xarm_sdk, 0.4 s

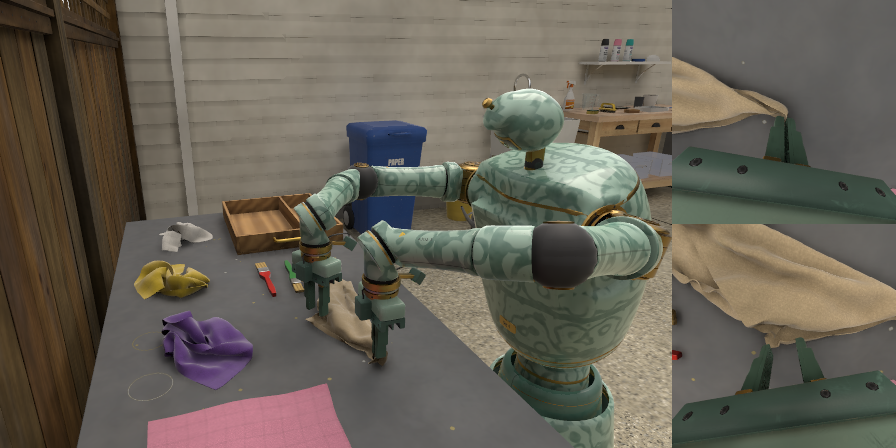R 625 -69 46, 0 1 -100, -42 91 1, 32. L 559 118 41, 0 0 -100, 1 100 0, 2. Base. Camera 886 816 563, -31 -89 -33, -94 33 0
right.set_servo_cartesian([624.6, -68.5, 45.5, 179.4, 0.2, -155.3])
right.set_gripper_position(247)
left.set_servo_cartesian([559.0, 117.6, 40.8, 179.7, 0.0, 179.4])
left.set_gripper_position(17)
base.move(0.0, 0.0, 0.0)

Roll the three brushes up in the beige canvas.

right.set_servo_cartesian([625.7, -71.2, 41.6, 179.4, 0.2, -155.3])
right.set_gripper_position(290)
left.set_servo_cartesian([559.0, 117.5, 40.7, 179.7, 0.0, 179.4])
left.set_gripper_position(23)
base.move(0.0, 0.1, 0.0)
